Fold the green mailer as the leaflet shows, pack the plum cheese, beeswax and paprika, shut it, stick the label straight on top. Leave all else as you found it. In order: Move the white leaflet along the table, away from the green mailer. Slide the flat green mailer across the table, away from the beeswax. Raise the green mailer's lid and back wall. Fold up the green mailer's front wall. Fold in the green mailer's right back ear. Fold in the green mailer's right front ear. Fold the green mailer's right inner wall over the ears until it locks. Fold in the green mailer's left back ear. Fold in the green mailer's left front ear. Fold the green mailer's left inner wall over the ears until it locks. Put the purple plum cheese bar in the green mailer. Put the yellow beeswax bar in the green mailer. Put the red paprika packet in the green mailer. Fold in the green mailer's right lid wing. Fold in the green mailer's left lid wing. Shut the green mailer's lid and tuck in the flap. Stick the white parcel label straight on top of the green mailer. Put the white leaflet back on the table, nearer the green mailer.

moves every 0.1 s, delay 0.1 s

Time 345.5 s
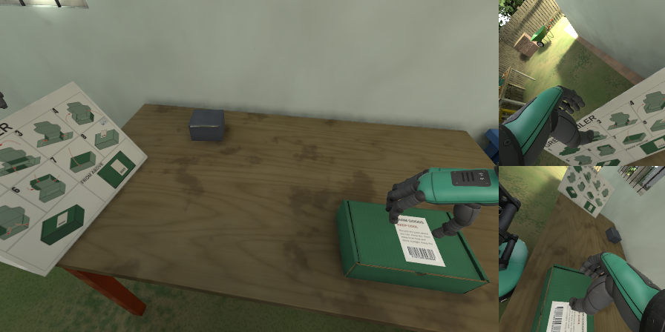C545 R579596302500600500412500547055t515512624i521582625m504581625r488582621l473585609e630548216 L368563357508600498597491476050t515486624i521420625m504421626r487421622l473418610e389543271 E500540

L497503501
L496508506500501500500
L495514510500502500500
L495519509500502500500
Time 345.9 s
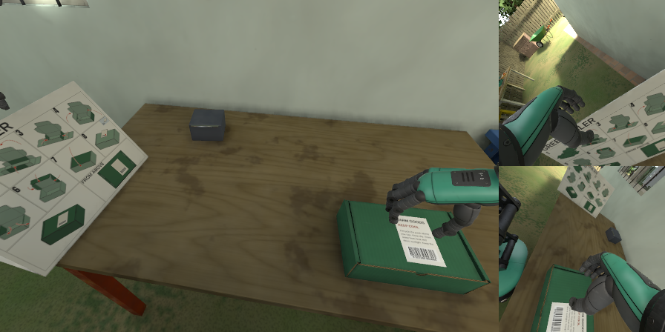C545 R580596302500600500412500547055t515512624i521582625m504581625r488582621l473585609e631548215 L367566358509600497596491475050t515486624i521420625m504421626r487421622l473418610e390543272 E500540

L496521505
L499521502
L502522500
L505522498
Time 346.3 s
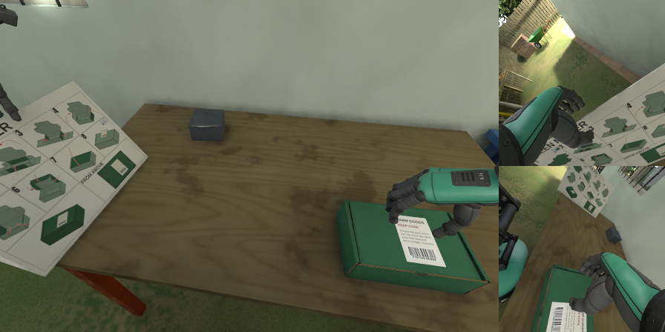C545 R580596302500600500412500547055t515512624i521582625m504581625r488582621l473585609e631548215 L366575360509600497596491474050t515486624i521420625m504421626r487421622l473418610e391546272 E500540

L506521498
L504513498
hold
L500500500
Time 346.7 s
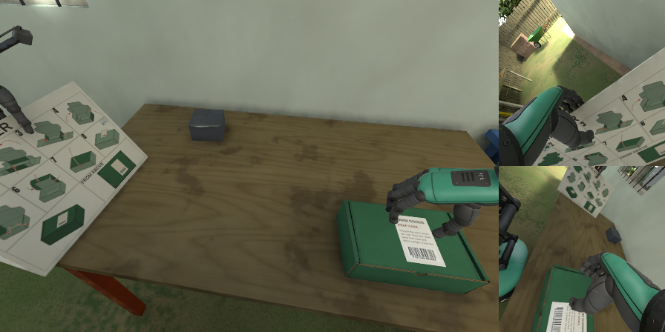C545 R580596302500600500412500547055t515512624i521582625m504581625r488582621l473585609e631548215 L368582360508600498596491474050t515486624i521420625m504421626r487421622l473418610e390550270 E500540

hold
Lt500496500i500503500m500503500r500503500l500501500
Lt500494500i500505500m500506500r500505500l500503500
Lr500505500l500503500
Lt500495500i500505500m500506500r500505500l500503500
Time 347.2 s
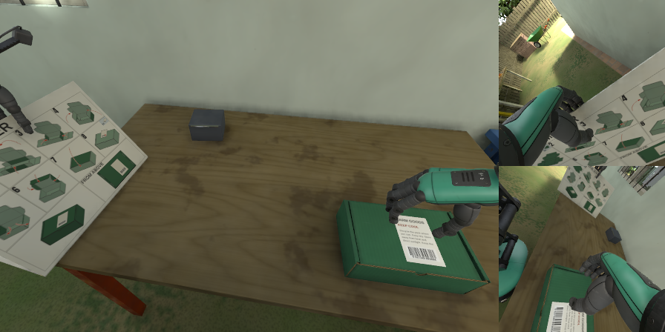C545 R580596302500600500412500547055t515512624i521582625m504581625r488582621l473585609e631548215 L368582360509600498596491474042t515482624i521424625m504425626r487424622l473420610e390550270 E500540

Lt500496500i500505500m500506500r500506500l500504500
Lt500496500m500506500r500506500
Lt500496500i500504500m500506500r500506500l500504500
Lt500496500i500504500m500506500r500506500l500504500
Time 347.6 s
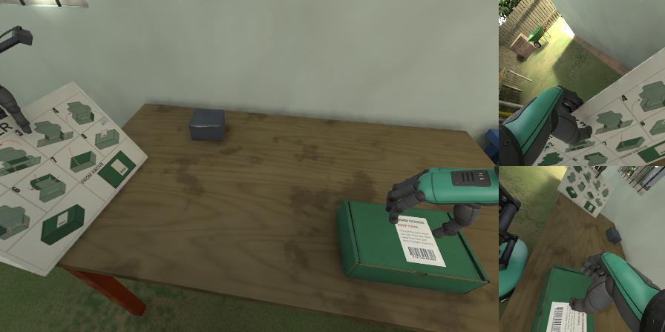C545 R580596302500600500412500547055t515512624i521582625m504581625r488582621l473585609e631548215 L368582360509600498596491474031t515477624i521429625m504432626r487431622l473424610e390550270 E500540

Lt500496500i500504500m500506500r500506500l500504500
Lt500495500i500504500m500506500r500506500l500504500
Lt500495500i500504500m500506500r500506500l500505500
Lt500495500i500504500m500506499r500506500l500505500
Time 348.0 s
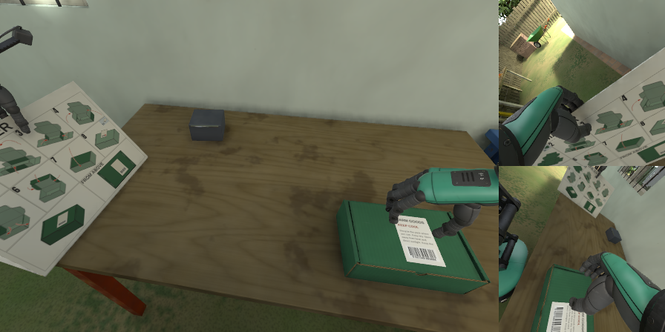C545 R580596302500600500412500547055t515512624i521582625m504581625r488582621l473585609e631548215 L368582360509600498596491474020t515472625i521434625m504440626r487438622l472430610e390550270 E500540

Lt500495500i500505500m500506499r500506500l500505500
Lt500495500i500505500m500506500r500506500l500506500
Lt500495500i500505500r500506500l500506500
Lt500499500i500505500m500503500l500506500
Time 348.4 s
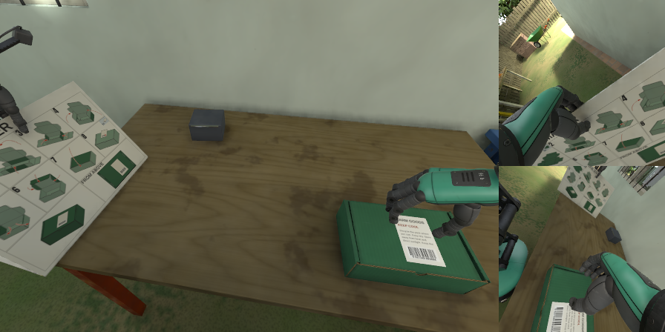C545 R580596302500600500412500547055t515512624i521582625m504581625r488582621l473585609e631548215 L368582360509600498596491474008t515467625i521440625m504447626r487446622l472437610e390550270 E500540

Li500505500l500506500
Li500505500l500506500
Li500505500l500506500
Lt500493498i500502499m500502499r501502499l501502499
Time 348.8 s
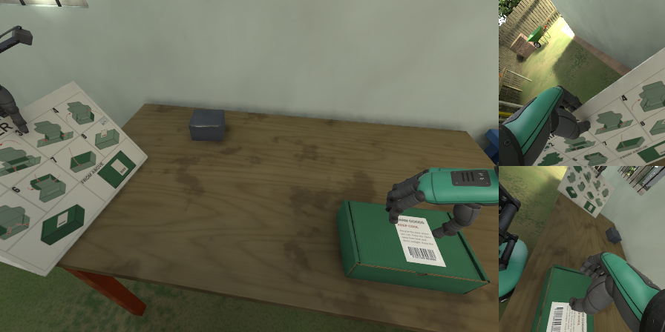C545 R580596302500600500412500547055t515512624i521582625m504581625r488582621l473585609e631548215 L368582360509600498596491474005t515467625i521446626m504449625r487448622l472443610e390550270 E500540

Lt501482494i499506497m500504498r501503499l501503499
Lt503472489i499510495m500506497r501504498l501503499
Lt503471488i499511495m500507496r501505498l501503499
Lm501508496
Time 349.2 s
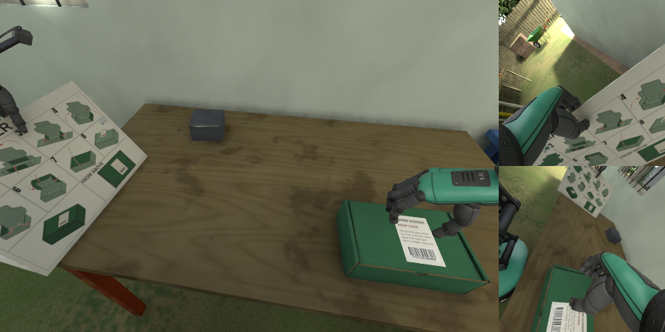C545 R580596302500600500412500547055t515512624i521582625m504581625r488582621l473585609e631548215 L368582360509600497596491473000t515464624i521449624m504450625r488449622l471444610e390550270 E500540

Ll502504499
Ll501503499
hold
hold
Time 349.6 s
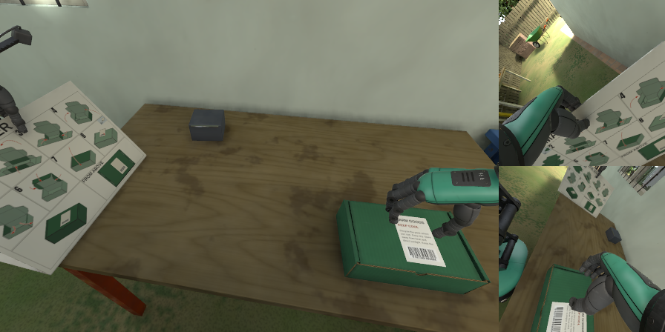C545 R580596302500600500412500547055t515512624i521582625m504581625r488582621l473585609e631548215 L368582360509600498596491473000t516463624i521449624m505450625r488449622l472445609e390550270 E500540

hold
hold
hold
hold
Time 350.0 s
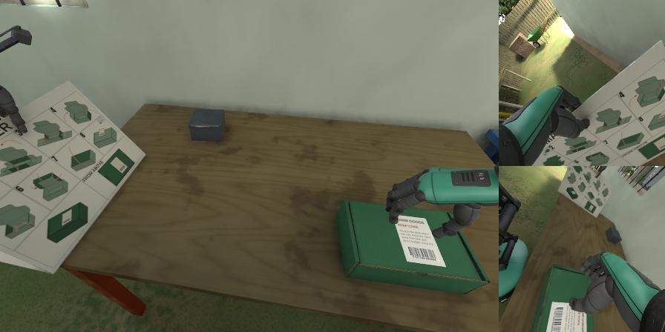C545 R580596302500600500412500547055t515512624i521582625m504581625r488582621l473585609e631548215 L368582360509600498596491473000t516463624i521449624m505450625r488450622l472445609e390550270 E500540

hold
hold
hold
hold
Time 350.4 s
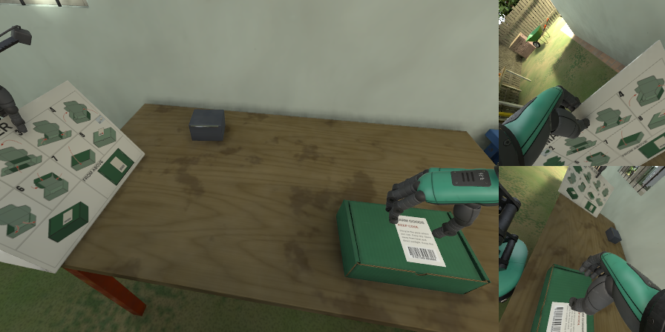C545 R580596302500600500412500547055t515512624i521582625m504581625r488582621l473585609e631548215 L368582360509600498596491473000t516463624i521449624m505450625r488450622l472446609e390550270 E500540

Li499512494m500508495l502502499
hold
hold
L507495498500501501500
L514491495
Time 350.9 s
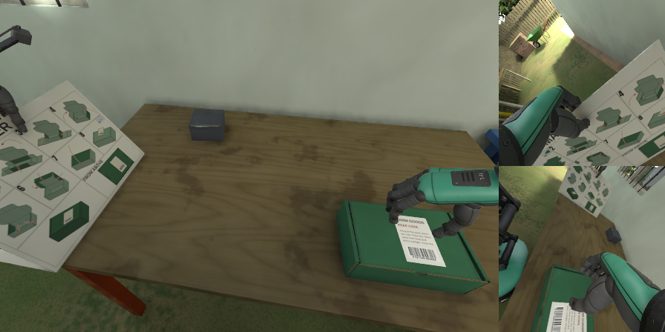C545 R580596302500600500412500547055t515512624i521582625m504581625r488582621l473585609e631548215 L368582360509600498596491473000t516462624i523449624m505450625r488450622l473446609e390550270 E500540

L517488493500502500500
L518488493500502500500t501475489r500504498l501500500
L519487493500502500500l499499500
L521487493500503500500
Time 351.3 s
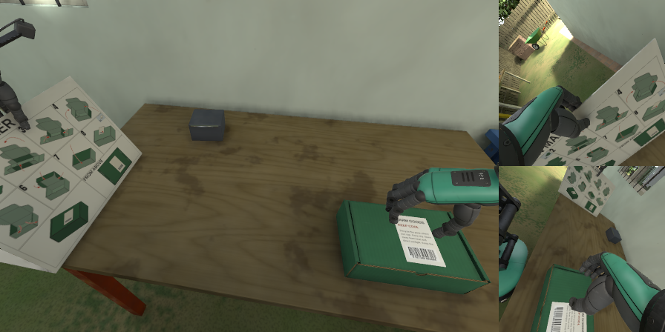C545 R580596302500600500412500547055t515512624i521582625m504581625r488582621l473585609e631548215 L374578357509600498595491471000t517462624i523448624m505450624r488451621l474447608e388549268 E500540

L523487492500504500500
L524486491499504500500e497495496
L526486491499505500500
L526487492500505500500
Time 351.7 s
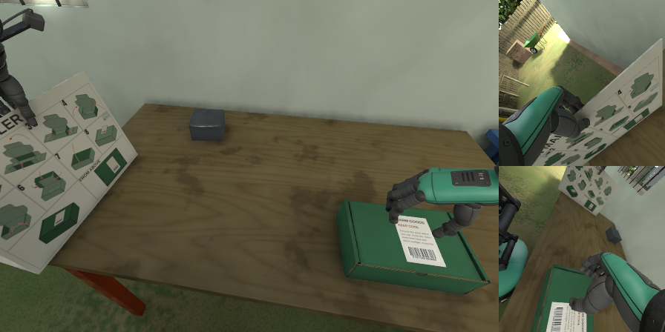C545 R580596302500600500412500547055t515512624i521582625m504581625r488582621l473585609e631548215 L384573354508600497594492466000t517462624i523449624m505451624r488452621l472446608e387548266 E500540

L517492495
hold
hold
hold
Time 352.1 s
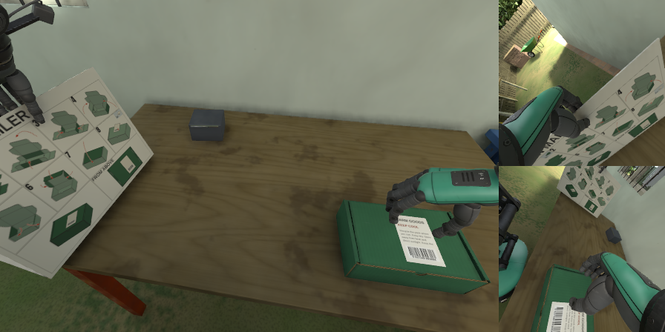C545 R580596302500600500412500547055t515512624i521582625m504581625r488582621l473585609e631548215 L391570352508600497592492462000t517462624i523449624m505451624r488452621l472446608e387548266 E500540

L511498498499506500500
L522498496500511500500
L529497494500513500500
L531497492500514499500
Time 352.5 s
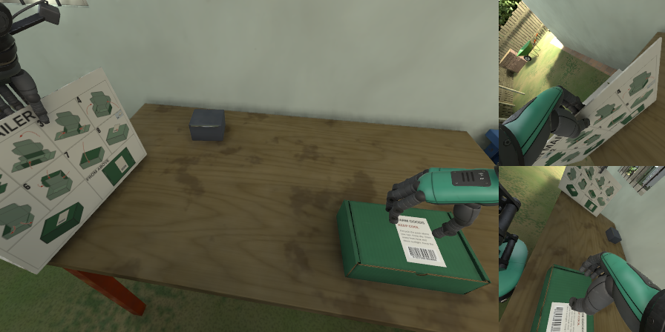C545 R580596302500600500412500547055t515512624i521582625m504581625r488582621l473585609e631548215 L395570351508600496589492455000t517462624i523449624m505451624r488453621l472446608e387548265 E500540

L533498491500515499500
L534498491500516500500
L537498490500517500500
L540498489499518500500e500499500
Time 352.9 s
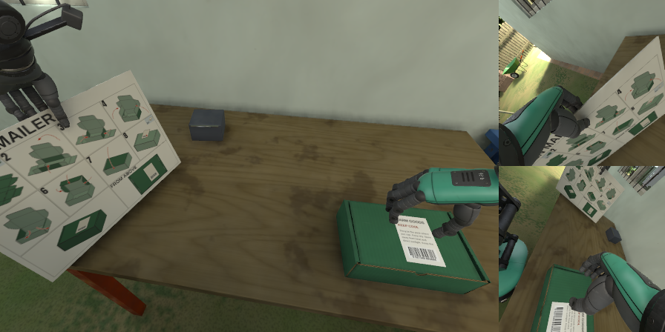C545 R580596302500600500412500547055t515512624i521582625m504581625r488582621l473585609e631548215 L409570348507600495577492437000t517462624i523449624m505451624r488452621l472446608e386549264 E500540

L544499487499519500500t500475488i497513494
L547498485500521499500
L549499483500522499500
L549499483500522500500
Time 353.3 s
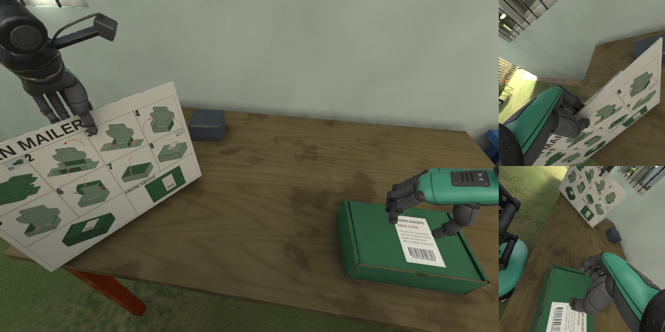C545 R580596302500600500412500547055t515512624i521582625m504581625r488582621l473585609e631548215 L427570342505600493556492418000t517462624i523449624m505451624r488452621l472446608e386550264 E500540

L548499484500521500500
L547499485499520499500
L543499487499518499500e510502514
L540499489500517500500e510501514
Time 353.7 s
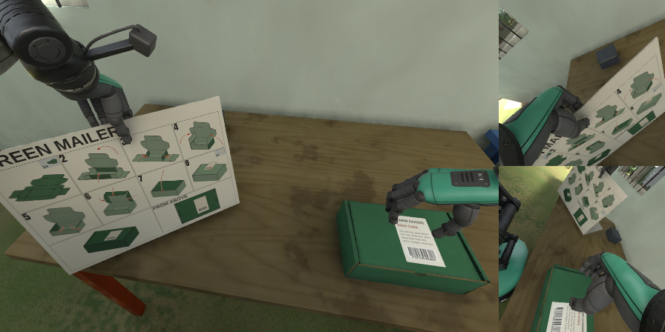C545 R580596302500600500412500547055t515512624i521582625m504581625r488582621l473585609e631548215 L448570335502600492528491404000t517462624i523449624m505451624r488452621l472446608e389552269 E500540

L537499491500516500500
L536500492500515499500
L534500493500514499500
L532501493500513500500
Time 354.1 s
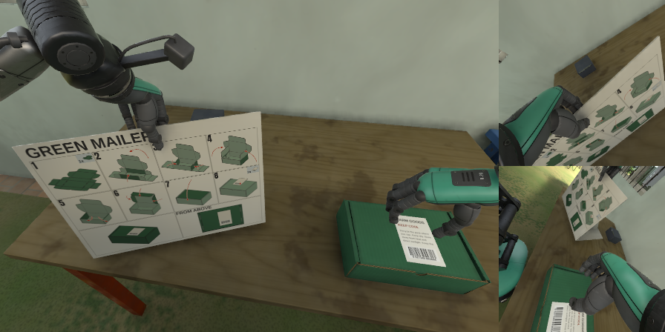C545 R580596302500600500412500547055t515512624i521582625m504581625r488582621l473585609e631548215 L464570331501600491505491400000t516462624i523449624m505451624r488452621l472446608e394553274 E500540

L530501494500512500500
L528501495500511500500
L525501496500510500500
L521501497500509500500
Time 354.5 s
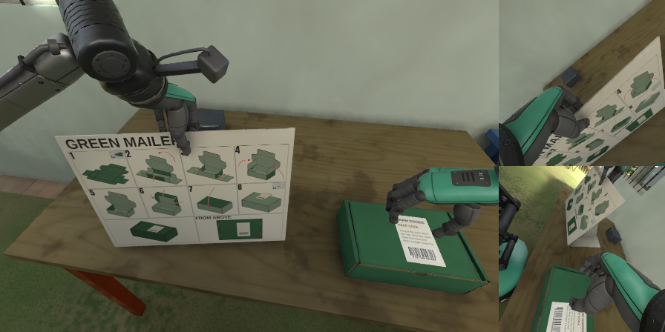C545 R580596302500600500412500547055t515512624i521582625m504581625r488582621l473585609e631548215 L477571328499600491486491401000t516462624i523449624m505451624r488452621l472446608e400555280 E500540

L513500499500506500500
hold
hold
hold
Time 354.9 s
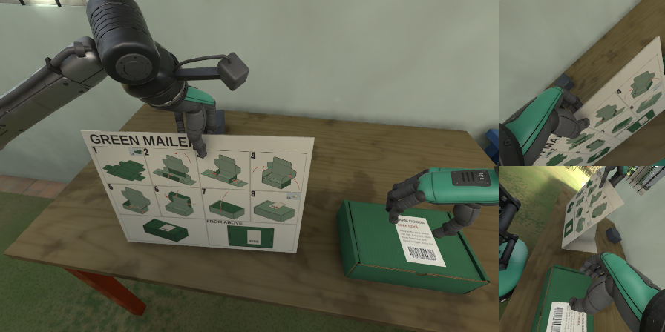C545 R580596302500600500412500547055t515512624i521582625m504581625r488582621l473585609e631548215 L483572328498600491478491403000t516462624i523449624m505451624r488452621l472446608e404556283 E500540

Lt499475489i497514493
hold
L500498499
hold
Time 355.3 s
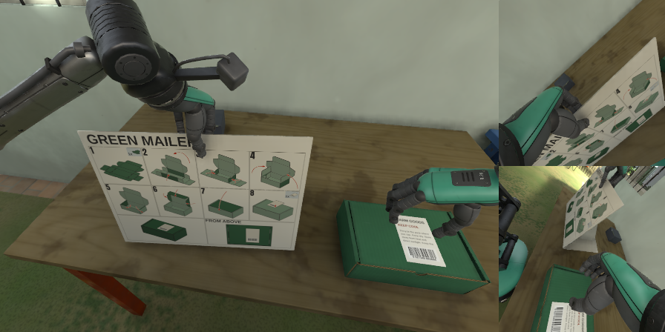C545 R580596302500600500412500547055t515512624i521582625m504581625r488582621l473585609e631548215 L483572328498600491478491403000t515462624i519449624m505451624r488452621l472446608e404556283 E500540

hold
hold
L499501497501503500500
L498503495501507500500i502514494r501500500
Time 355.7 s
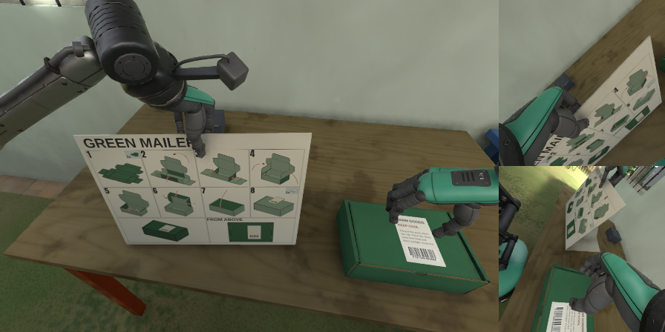C545 R580596302500600500412500547055t515512624i521582625m504581625r488582621l473585609e631548215 L483572328498600491478491403000t515462624i518449624m505451624r488453620l472446608e404556283 E500540

L498504496500507500500
L499504498499505500500
L500505503
L501506509
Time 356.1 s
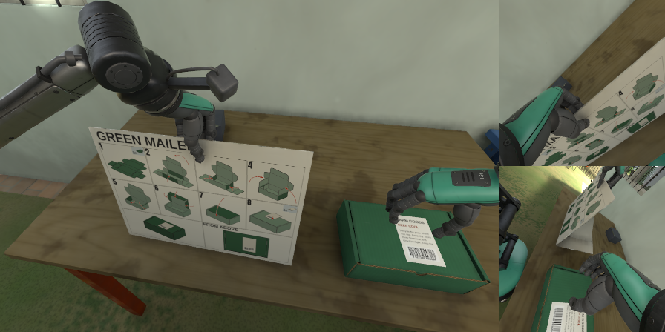C545 R580596302500600500412500547055t515512624i521582625m504581625r488582621l473585609e631548215 L482574326497600492469491405000t516462624i523450624m505450624r488451621l472446608e402557281 E500540

L502507516499499500500
L503508522499498500500
L504507522499497500500
L503508519500497500500e508499506
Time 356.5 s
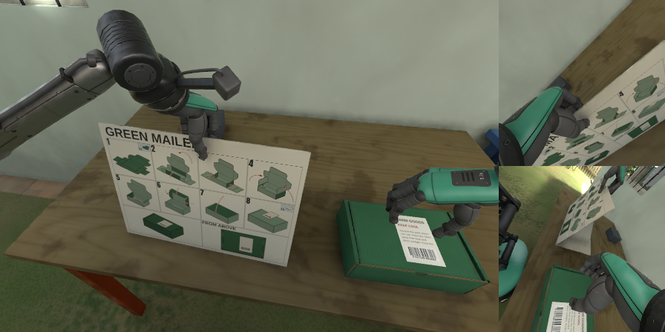C545 R580596302500600500412500547055t515512624i521582625m504581625r488582621l473585609e631548215 L483577333497599490470490405000t516462624i524450624m505450624r489451621l472446608e404558282 E500540

L502508516500497500500
L501508514499496500500
L502507514499496500500
L502506513500496500500
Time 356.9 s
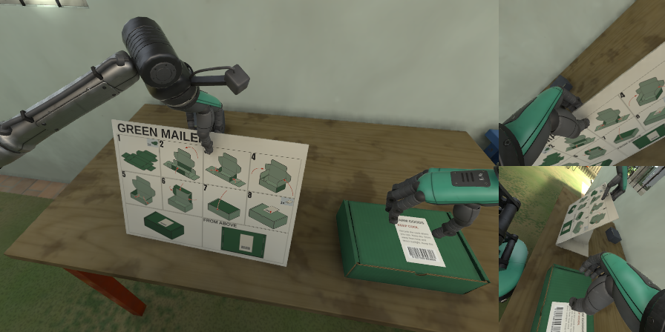C545 R580596302500600500412500547055t515512624i521582625m504581625r488582621l473585609e631548215 L484580340497599488475488404000t516462624i524449624m505450624r488450622l472446608e407558285 E500540

L501503507
L500500502t501475489m499509496r500504498l502501500
hold
hold
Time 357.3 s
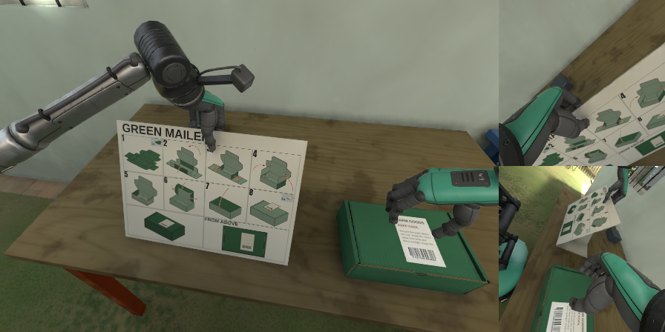C545 R580596302500600500412500547055t515512624i521582625m504581625r488582621l473585609e631548215 L484582344498599488478487403000t516462624i524449624m505450625r488449622l472445609e409558286 E500540

Lt500481492i496511494m501506496r500503499
Lt500493498i498503499m501502499r500501500l499500500
Lt500501500i501500500m501499500r500499500l499499500
Li502499500m500499500r500499500l500498500
